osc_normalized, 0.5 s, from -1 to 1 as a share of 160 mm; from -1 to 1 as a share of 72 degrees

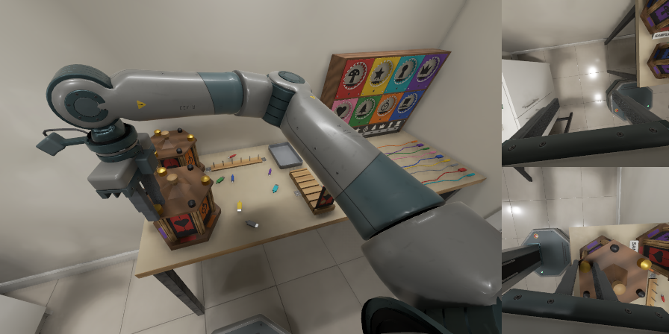R 431 127 175, 0 0 -100, 98 -20 0, 34. L 458 536 295, 0 0 -100, 0 -100 0, 128. Base. Head -16 42. Camera 135 -20 527, 71 -21 -67, -27 -96 0

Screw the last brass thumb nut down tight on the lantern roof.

[-0.001, -0.006, 0.000, -0.002, -0.005, 0.002, 1.00, 0.000, 0.000, 0.000, 0.000, 0.000, 0.000, -1.00, 0.000, 0.000, 0.000, 0.000, 0.000]
